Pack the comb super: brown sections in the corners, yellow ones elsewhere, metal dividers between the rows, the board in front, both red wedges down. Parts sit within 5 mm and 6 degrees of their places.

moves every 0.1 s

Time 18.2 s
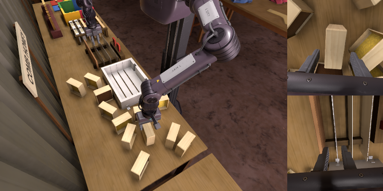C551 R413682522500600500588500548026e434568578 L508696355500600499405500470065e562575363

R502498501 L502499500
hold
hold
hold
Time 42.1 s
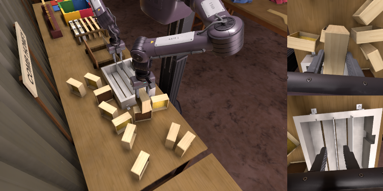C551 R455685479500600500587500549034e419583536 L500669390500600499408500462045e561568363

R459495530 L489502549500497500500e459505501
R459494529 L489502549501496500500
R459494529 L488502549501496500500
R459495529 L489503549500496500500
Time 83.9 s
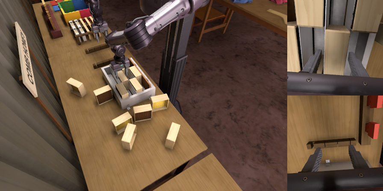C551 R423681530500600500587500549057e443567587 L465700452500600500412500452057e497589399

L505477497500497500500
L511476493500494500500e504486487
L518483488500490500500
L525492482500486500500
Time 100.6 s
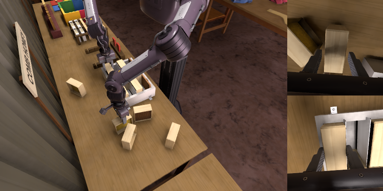C551 R441699470500600500587500549045e420586528 L472700370500600500443500582049e527578370

R501506501 L501506501500500500460
L501502501500500501490
L501502501500500501490
R500498500 L501501501500500500490
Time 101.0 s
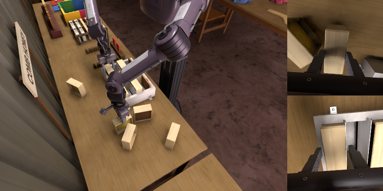C551 R441700470500600500587500549057e420587527 L472701370500600500443500582045e526579371

R500491500 L501492501
R500483501 L501481501
R500477506 L501465501
R498474512 L502453502
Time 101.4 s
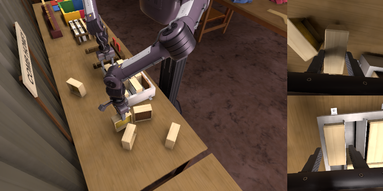C551 R440692471500600500587500549057e419584530 L472690370500600500443500582045e529574368

R496480521 L500447506500497500500
R493488528 L498448512500494500500e508473496
R490492537e502487534 L496455523500488499500
R487493543e505484539 L493464535500481499500
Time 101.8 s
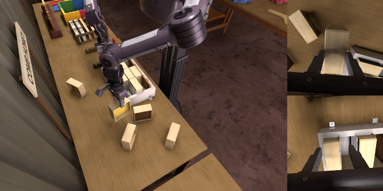C551 R437687482500600500587500549057e419579543 L471671375500600500435500576045e534563366

R487494546 L490478544500476500500
R488495547 L489490550500473500500
R488494546 L489498553500471500500
R487493546 L488502553500471500500
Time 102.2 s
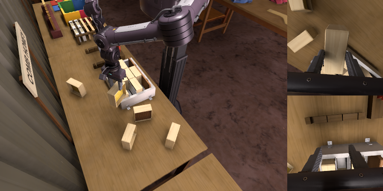C551 R431684503500600500587500549057e425573564 L466665397500600499410500545045e527564369

R487493546 L489503553501471500500
R488494544 L489503552501470500500
R490494539 L489503552500470500500
R492495533 L489503552500471501500e465505526
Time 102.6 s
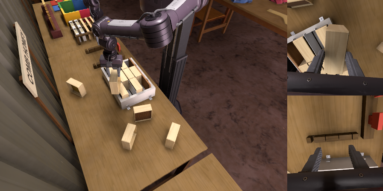C551 R425681524500600500587500549057e438569582 L459667423500600499400500496045e513571377

R494496524 L490503550500471501500e466500528
R497497515 L491503547501473500500e469500529
R499498507500501500500 L492502540501477500500e474501528
L494502529500482500500e481504523
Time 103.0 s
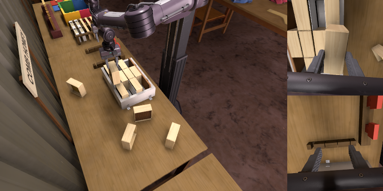C551 R423681530500600500587500549057e443567587 L455668441500600500408500462045e500571389

R501499499500500500500 L497505518500489500500e489507515
R502499499 L500507510501494501500e494507509
L501504504
hold
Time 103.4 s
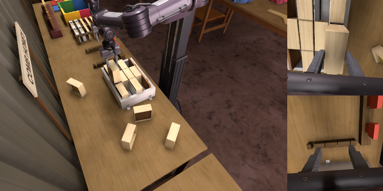C551 R423681530500600500587500549057e443567587 L454670447500600500413500451045e497573393

L502499499500500500500
hold
L501499500
hold
R502499499
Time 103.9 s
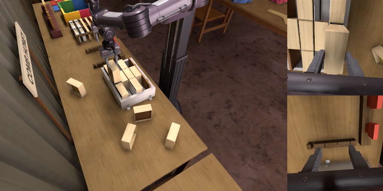C551 R423681530500600500587500549057e443567587 L454670447500600500413500451045e497573393

R502499498 L502500498
R502499498
hold
hold
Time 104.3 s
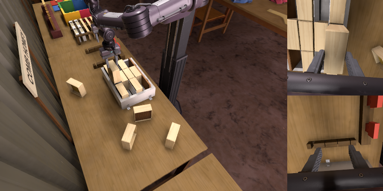C551 R423681529500600500587500548057e443567587 L454670446500600500413500451045e497574393

hold
L501505501
L501512501499500500500
L502517500
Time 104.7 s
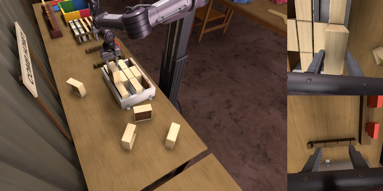C551 R423681529500600500587500549057e443567587 L454674447500600499413500451045e496575394

L501518500
L501519500
L502520499
L501524499
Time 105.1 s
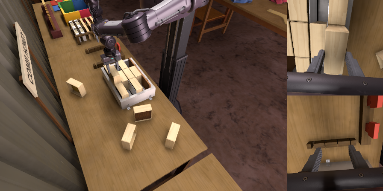C551 R423681529500600500587500548057e443567587 L454684447500600499413500451045e496580396

L502529500
L501526500
L501521500
L501516499
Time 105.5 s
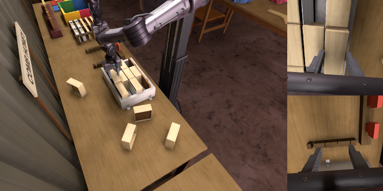C551 R423681529500600500587500549057e443567587 L454695447500600499413500451045e496587399

L502511500500500500512
L502505500
hold
hold
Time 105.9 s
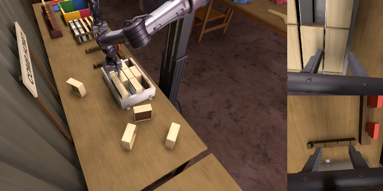C551 R423681529500600500587500548057e443567587 L454697447500600499413500452055e496589400

hold
hold
L501498499
L502491499e499492497
L504483497500498500508e500488493
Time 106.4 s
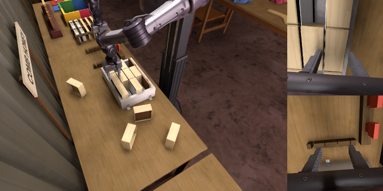C551 R423681529500600500587500549057e443567587 L454695447500600499413500452057e496587400

L509480490500494500500
L515483482500489500500
L521490474500484501500
L527496468501481500500
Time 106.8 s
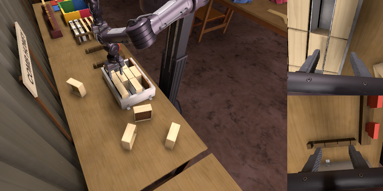C551 R423681530500600500587500548057e443567587 L458689441500600499419499441065e502584390

L531499463501478500500
L532499461500476500500e535498470
L533498460500475500500e537495472
L533498459500475500500e541495474
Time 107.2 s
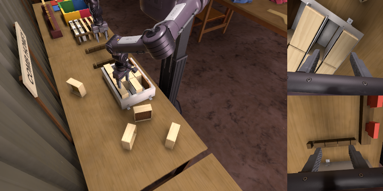C551 R423681529500600500587500549057e443567587 L473688422500600500449500414065e518583376

L533499459500475500500e542495478
L534499460500475500500
L534499459500475500500
L532499461500476500500
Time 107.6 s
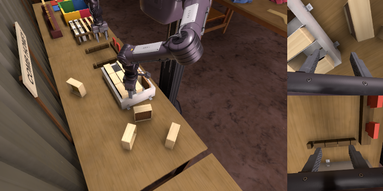C551 R423681529500600500587500549057e443567587 L487688404500600500485500401065e540580366

L529499465500478500500
L525501470500481500500
L519508476500485500500e520497498
L514516482500489500500
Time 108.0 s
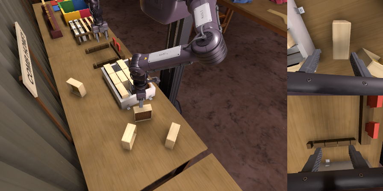C551 R423681529500600500587500549057e443567587 L497688391500600500513500401065e554578364

L508517490500494500500
L504515497
L501509500
hold
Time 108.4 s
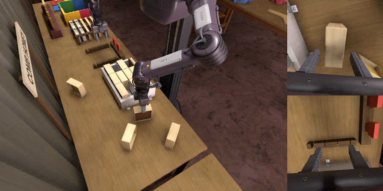C551 R423681529500600500587500549057e443568587 L500696387500600500520500402065e555581364

hold
hold
L503505500500499500500
L503511501500498500500
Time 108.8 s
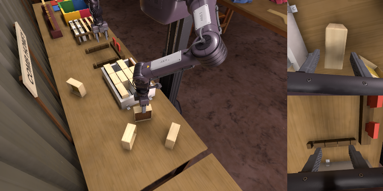C551 R423681529500600500587500549057e443568587 L501697388500600500521500402065e555581364

L502513501
L501511500500500500460
L501506500500500500460
L502502501499500500460
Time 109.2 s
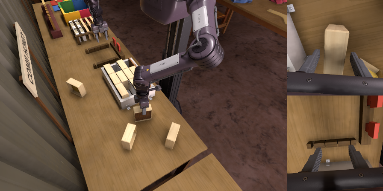C551 R423681529500600500587500549057e443568587 L501701388500600500522500402065e554584365

hold
hold
L501499500501500501460
L501500500501500501490
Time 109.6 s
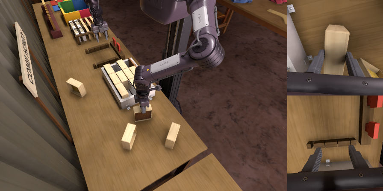C551 R423681529500600500587500549057e443568587 L501701388500600500522500402045e554584365

L501500500500500500490
R501500499500500500508 L501498500500500500490
R498500492500498500500 L501491500
R494500482500497500500 L501481500
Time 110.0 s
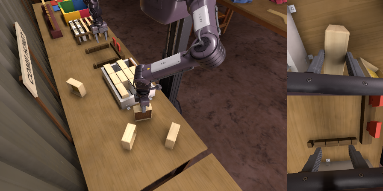C551 R422681527500600500587500550057e442568586 L501699388500600500522500402045e555583365

R489501470500495500500 L501468500e505484497
R486502460500493501500 L501457500
R484502454500491501500e467504457 L500452503500502500500
R483503453500491500500e469503452 L501451508500505499500
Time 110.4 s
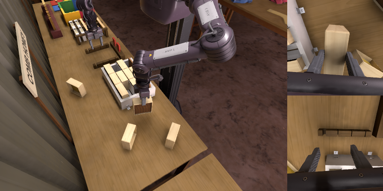C551 R416682511500600500581500558065e429570571 L501683388499600500520500402045e560575363

R482502453500492500500 L501457516500511499500
R484503453500492500500 L501466524500517500500
R483503452500491500500 L501476534500523500500
R482502452500491501500 L501485541500527500500
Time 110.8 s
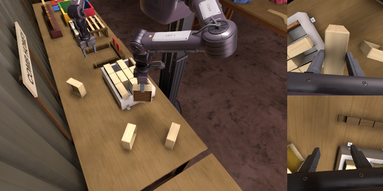C551 R407684487500600500572500570065e420572550 L501666401500600500490500400045e559570363

R482502453499491501500 L500494544500529500500
R483502453499491500500 L499500544500530500500e461505504
R483502452500492500500e498504446 L500503544500530499500e457506506
R482503452500492501500e502505444 L500503544500530500500e454501509
